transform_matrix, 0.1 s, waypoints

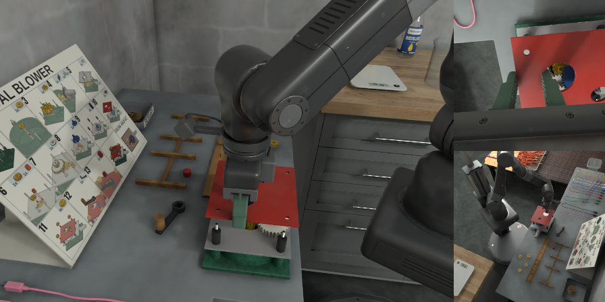R 344 311 129, 0 0 -100, 46 -89 0, 31. Base. Camera 145 662 514, 46 -70 -55, -82 -57 3
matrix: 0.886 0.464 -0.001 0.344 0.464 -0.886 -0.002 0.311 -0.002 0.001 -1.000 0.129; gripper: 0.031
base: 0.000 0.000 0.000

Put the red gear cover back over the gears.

matrix: 0.888 0.459 0.001 0.345 0.459 -0.888 0.006 0.312 0.004 -0.005 -1.000 0.112; gripper: 0.000
base: 0.001 0.000 0.000
